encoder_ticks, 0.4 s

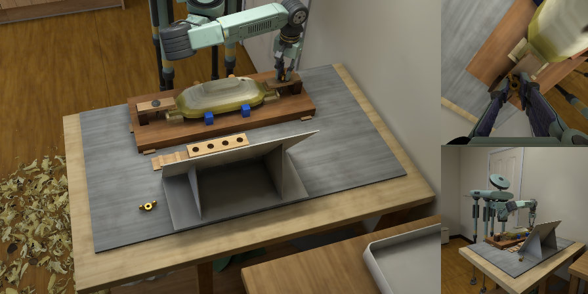R joints 34 113 -69 126 -59 92 145, 499 204 139, 0 0 -100, -74 -67 0, 20. Torso joints 580. Base. Camera 1520 -328 1120, -60 18 -78, 28 96 1
2439,3339,1266,3484,1380,3093,3693,20,580,0,0,2048

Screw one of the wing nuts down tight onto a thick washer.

2412,3278,1290,3484,1349,3149,3435,60,580,0,0,2048
